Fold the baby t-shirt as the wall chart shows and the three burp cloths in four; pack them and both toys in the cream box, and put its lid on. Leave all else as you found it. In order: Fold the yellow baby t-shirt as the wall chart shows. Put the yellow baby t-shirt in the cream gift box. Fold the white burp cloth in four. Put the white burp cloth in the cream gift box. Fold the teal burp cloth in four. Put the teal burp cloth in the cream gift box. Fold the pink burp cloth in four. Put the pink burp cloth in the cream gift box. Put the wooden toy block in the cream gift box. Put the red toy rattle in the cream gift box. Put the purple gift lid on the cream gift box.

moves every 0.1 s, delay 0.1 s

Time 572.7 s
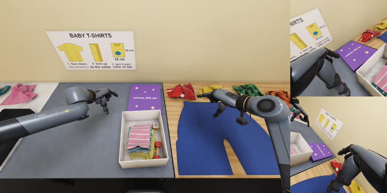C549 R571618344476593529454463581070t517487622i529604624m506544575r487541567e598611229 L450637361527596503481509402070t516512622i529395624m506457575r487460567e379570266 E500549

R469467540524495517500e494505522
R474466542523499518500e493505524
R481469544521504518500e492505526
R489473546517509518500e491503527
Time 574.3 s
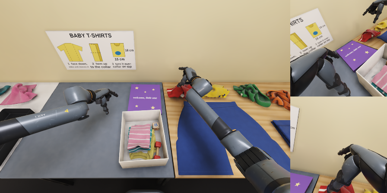C549 R553633407467580550523456587070t517487622i529604624m506544575r487541567e585609274 L450637361527596503481509402070t516512622i529395624m506457575r487460567e379570266 E500549

R478532494480497502500e493492516
R477527491481496503500e494492515
R478521490483495503500e494493513
R480516490486495502500e495493511
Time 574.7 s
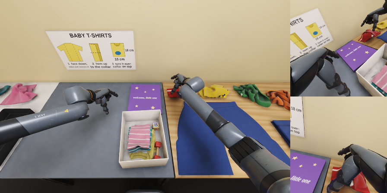C549 R542648403461590520519486597070t517487622i529604624m506544575r487541567e581605282 L450637361527596503481509402070t516512622i529395624m506457575r487460567e379570266 E500549

R483513490489495502500
R486510491491496502500
R490506493493497501500
R493503496495498501500
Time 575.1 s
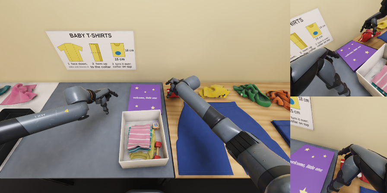C549 R536653398458591505513500599070t517487622i529604624m506544575r487541567e579603285 L450637361527596503481509402070t516512622i529395624m506457575r487460567e379570266 E500549

hold
hold
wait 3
L501501503499499499500
R500500499 L502503508499498499500
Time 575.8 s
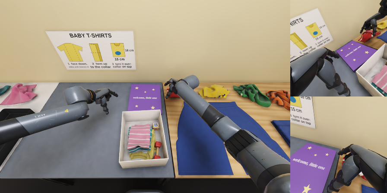C549 R535653398458591503512503599070t517487622i529604624m506544575r487541567e579603286 L450637361527596503481509402070t516512622i529395624m506457575r487460567e379570266 E500549

L503505513499497499500
L504507517499497498500
L506508520498496497500
L506510523498495497500
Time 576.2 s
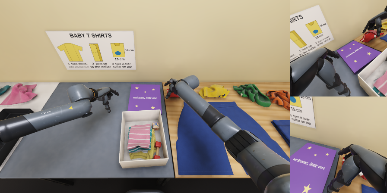C549 R535653398458591503512503599070t517487622i529604624m506544575r487541567e579603286 L451639366529596502484507402070t516512622i529395624m506457575r487460567e381573270 E500549

L506510524498495498500
L506510524498495497500
L507509524498495497500
L507510524498495497500
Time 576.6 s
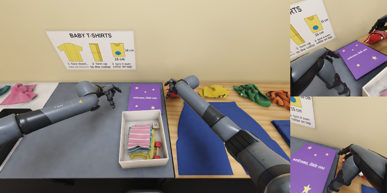C549 R535653398458591503512503599070t517487622i529604624m506544575r487541567e579603286 L454644376534594501492504400070t516512622i529395624m506457575r487460567e388579277 E500549

L506509524498495498500
L506510524498495498500
L506509524499495497500
L506510523499495497500
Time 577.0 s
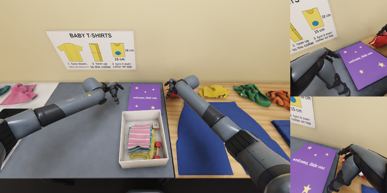C549 R535653398458591503512503599070t517487622i529604624m506544575r487541567e579603286 L457648387538593500499501400070t516512622i529395624m506457575r487460567e396583284 E500549

L506509522498495498500
L505507519498495498500
L504505514e514500511
L502504509500498499500
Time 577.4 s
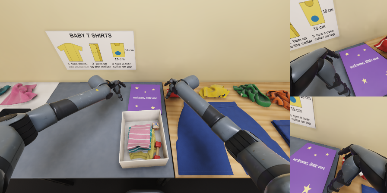C549 R535653398458591503512503599070t517487622i529604624m506544575r487541567e579603286 L459652396541591500506498400070t516512622i529395624m506457575r487460567e405586291 E500549

L501502505
hold
hold
hold
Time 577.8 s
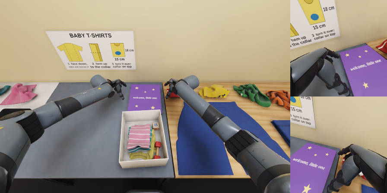C549 R535653398458591503512503599070t517487622i529604624m506544575r487541567e579603286 L460653399542591501508497400070t516512622i529395624m506457575r487460567e408585293 E500549

hold
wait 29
R500503500 L500502500
R500509500e500509501 L500509500e500509500
R500517500e500518501 L500518499e499518500
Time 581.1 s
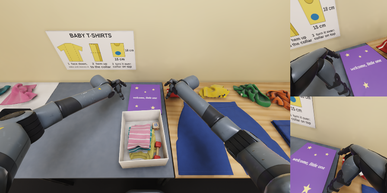C549 R535654398458591503512503599070t517487622i529604624m506544575r487541567e579603286 L460653399542591501508498400070t516512622i529395624m506457575r487460567e408585293 E500549

R500524500e500523500 L500524500e500523500
R500526501e498522500 L500526501e502523500
R500525500e498521500 L500524500e502522500
R500520500e500520500 L500520499e500520500
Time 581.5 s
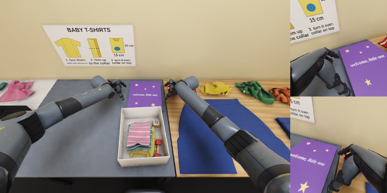C549 R535655398458591503512503599070t517487622i529604624m506544575r487541567e579602286 L460655399542591501508497400070t516512622i529395624m506457575r487460567e408585293 E500549

R500519499e500520500 L500519499e500520500
R500519499e500520500 L500519500e500520500
R500518500e501519500 L500518500e500519500
R500513500e502518501 L500513500e497517500
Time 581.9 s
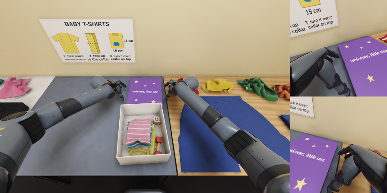C549 R535655398458591503512503599070t517487622i529604624m506544575r487541567e578602286 L460654399542591501508497400070t516512622i529395624m506457575r487460567e408585293 E500549

R500506500e502512500 L500506500e497510500
hold
hold
hold
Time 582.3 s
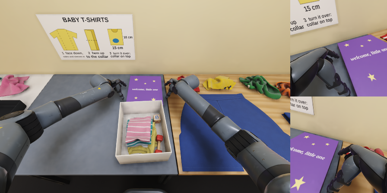C549 R535653398458591503512503599070t517487622i529604624m506544575r487541567e579603286 L460652399542591501508498400070t516512622i529395624m506457575r487460567e407585293 E500549

hold
hold
hold
hold
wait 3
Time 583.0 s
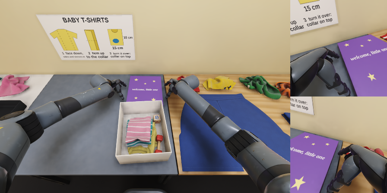C549 R535654398458591503512503599070t517487622i529604624m506544575r487541567e579603286 L460653399542591501508497400070t516512622i529395624m506457575r487460567e407585293 E500549

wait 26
R500501501 L500501500
R499503501 L500503501
R499504501 L501505501
R499505502 L501505501
R499505502501500500500 L501505501
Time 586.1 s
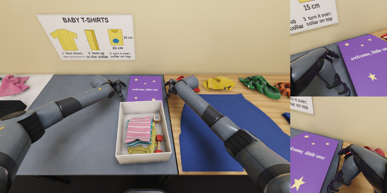C549 R535655398458591503512503599070t517487622i529604624m506544575r487541567e578603286 L460654399542591501508497400070t516512622i529395624m506457575r487460567e408586293 E500549

R499505501 L501506501
R499505501 L501506501500499500500
R498505501 L501505501
R498505501501500499500 L501505501
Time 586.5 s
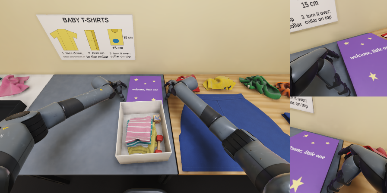C549 R534657399458590503512502599070t517487622i529604624m506544575r487541567e577603287 L460656399542591501508497400070t516512622i529395624m506457575r487460567e410587294 E500549

R498505500 L502505501
R497505500 L502505501
R497505500 L501505500
R497504500 L503504500
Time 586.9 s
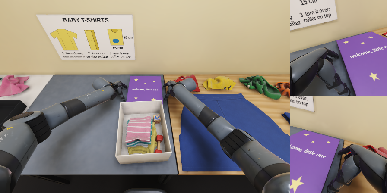C549 R533659399458591504512501599070t517487622i529604624m506544575r487541567e575603287 L461659400542591501509497400070t516512622i529395624m506457575r487460567e412588294 E500549

R497504500 L504504500
R497503500 L504503500
R497503500 L502502500
L501501500
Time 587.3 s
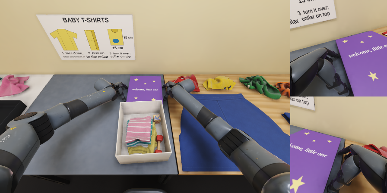C549 R532661399458591504512501599070t517487622i529604624m506544575r487541567e574604287 L462661400542591501509497400070t516512622i529395624m506457575r487460567e414589294 E500549

hold
hold
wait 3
R499499500 L501500499
R498499500 L502500499
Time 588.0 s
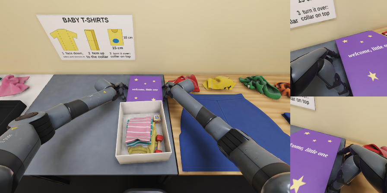C549 R531661399458591504512501599070t517487622i529604624m506544575r487541567e574604287 L462661400542591501509497400070t516512622i529395624m506457575r487460567e414589294 E500549

R497500500 L503500500
R497500500 L503500500
R497500500 L504499500
R496500500 Lt501501500
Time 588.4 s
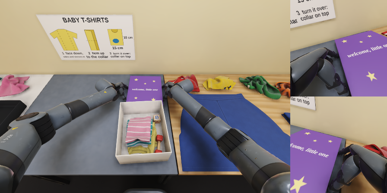C549 R530661399458591504512501599070t516487621i529604624m506544575r487541567e573604287 L463661400542591501509497400070t516513622i529395624m506457575r487460567e414589294 E500549

Ri500502499 L504500500t502501500i500499500
Rt502500500
Ri500503499 Lt503500500
R497500500t503500500
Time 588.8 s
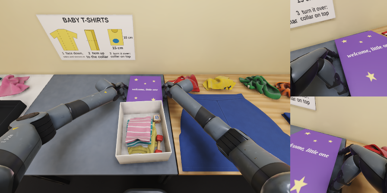C549 R530661400459591504512501599070t515487621i529603624m506544575r487541567e573604288 L463661400542591501509497400071t515513622i529395624m506457575r487460567e414589294 E500549

hold
Rt504501500i500502499 Lt503500500
Rt504502501 Lt504500500
Rt504503501
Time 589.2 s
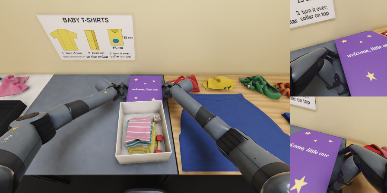C549 R530661399459591504512501599070t516488621i529605624m506544575r487541567e573604288 L463661400542591501509497400070t516513621i529395624m506457575r487460567e414589294 E500549

Rt505504502
Rt505505502 Lt504500500
Ri500503499 Lt505498500
Rt505502500 Lt505497501
Lt505495502
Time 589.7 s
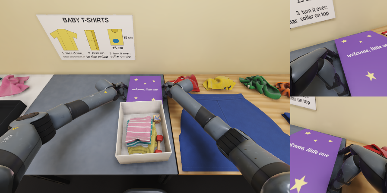C549 R530661399459591504512501599068t516490622i529605624m506544575r487541567e573603288 L463661400542591501509497400070t516512621i529395624m506457575r487460567e414589294 E500549

Rt506501500
Rt506502501 Lt505496501
R496500500 Lt506497501
Rt506502501i500499500
hold
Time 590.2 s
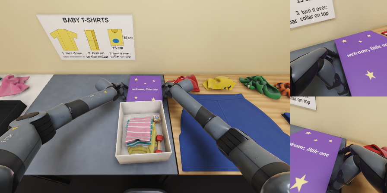C549 R530661399459591504511501599069t517490622i529607623m506544575r487541567e573603288 L463661400542591501509497400069t517510622i529394623m506457575r487460567e414589295 E500549

L505500500
Ri500499501 Li500501500
Rt507502501 Lt506498500
Ri500498501
